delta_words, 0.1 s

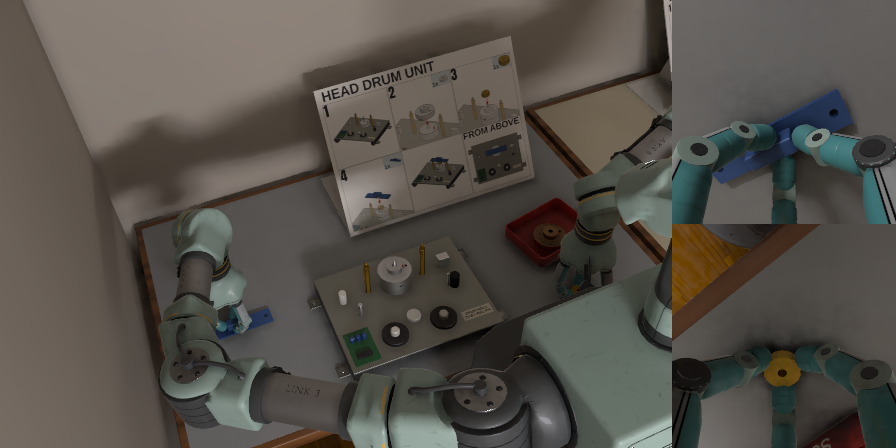R 349 1049 810, 0 100 0, -69 0 72, 21, tips 0 -19 147, 16 9 147, -15 9 147. L -285 1044 774, 0 100 0, -94 0 -35, 15, tips 0 15 146, 14 -8 146, -14 -8 146. Base. Camera 1066, -6 72 69, 100 9 0

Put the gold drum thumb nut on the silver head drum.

R left 1 up 22 close 16t500512495i483491490m516491491 L right 0 close 15t500488494i484509491m516509491 B500500500
